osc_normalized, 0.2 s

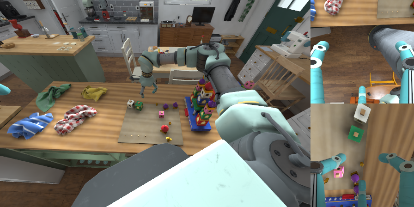R 596 -211 179, 14 2 -99, 60 -80 6, 77, tips 0 -47 146, 41 23 146, -41 23 147. L 371 260 532, 0 0 -100, 0 -100 0, 142, tips 0 82 147, 71 -41 147, -71 -41 147. Base. Head -26 49. Camera 97 -34 671, 58 -28 -76, -44 -90 0

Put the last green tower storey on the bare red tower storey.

[0.060, 0.178, -0.173, 0.009, 0.008, 0.097, -0.09, 0.000, 0.000, 0.000, 0.000, 0.000, 0.000, 0.000, 0.000, 0.000, 0.000, 0.003, 0.000, 0.000, 0.000, 0.000, -1.00, 0.000, 0.000, 0.000, 0.000, 0.000, 0.000, 0.000, 0.000, 0.000, 0.000, 0.000, 0.000, 0.000, 0.000]
